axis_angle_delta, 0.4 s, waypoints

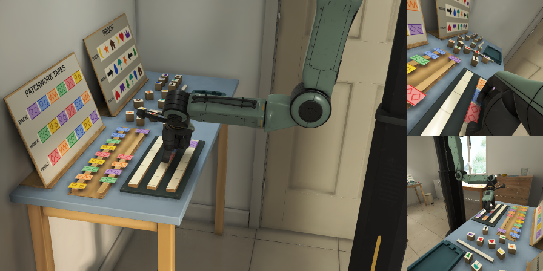R 523 -3 821, 17 2 -99, 25 -97 2, 28, tips 21 23 128, 22 89 130, 8 53 84, -13 49 74. Base. Camera -183 1212 1565, 40 -81 -43, -89 -45 3

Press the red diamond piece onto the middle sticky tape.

position: 0.1 0.0 0.2; rotation: -0.56 0.83 0.00 0.4; gripper: 2.6; thumb: 0.0 0.1 0.0; index: 0.0 0.0 0.0; middle: 0.0 0.0 0.5; ring: 0.0 -0.1 0.4
base: 0.0 0.0 0.0
